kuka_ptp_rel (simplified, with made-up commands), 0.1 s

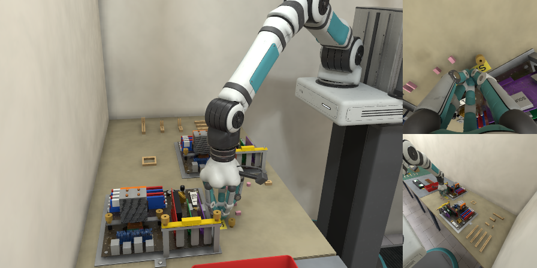R joints -38 56 75 0 49 39, 572 400 822, 0 0 -100, 100 -2 0, 4, tips 0 -10 149, 9 -3 150, 8 9 150, -4 8 151, -8 -3 151. Torso joints 673. Base. Camera 760 1122 1332, -17 -91 -38, -98 18 1

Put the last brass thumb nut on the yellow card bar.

PTP_REL {A1 -0.01, A2 -0.57, A3 0.12, A4 -0.01, A5 0.49, A6 -0.24}
GRIP(0.0)
SET_thumb({thumb_x 0.0, thumb_y -7.0, thumb_z 1.0})
SET_index({index_x 7.0, index_y -2.1, index_z 1.0})
SET_middle({middle_x 4.7, middle_y 5.4, middle_z 1.4})
SET_ring({ring_x -3.7, ring_y 6.1, ring_z 1.9})
SET_little({little_x -7.6, little_y -2.3, little_z 1.3})
